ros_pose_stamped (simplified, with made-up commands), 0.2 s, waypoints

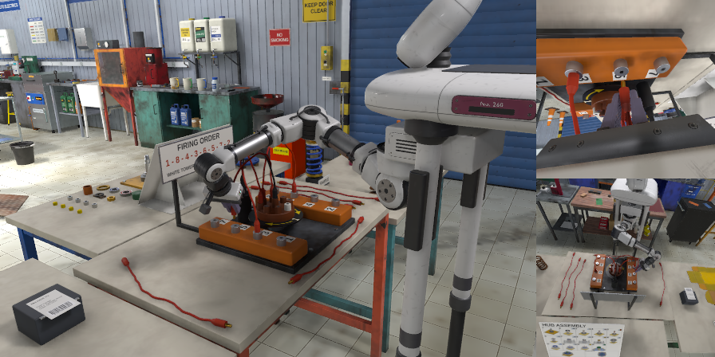R 714 164 149, 26 -56 -79, 91 41 1, 16. Base. Camera -256 992 662, 67 -68 -31, -72 -69 -4
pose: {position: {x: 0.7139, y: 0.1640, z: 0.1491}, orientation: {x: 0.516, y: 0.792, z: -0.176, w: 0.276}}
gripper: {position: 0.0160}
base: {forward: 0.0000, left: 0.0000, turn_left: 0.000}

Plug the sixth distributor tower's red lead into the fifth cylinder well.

pose: {position: {x: 0.7164, y: 0.1608, z: 0.1391}, orientation: {x: 0.514, y: 0.791, z: -0.181, w: 0.277}}
gripper: {position: 0.0000}
base: {forward: 0.0001, left: -0.0001, turn_left: 0.000}
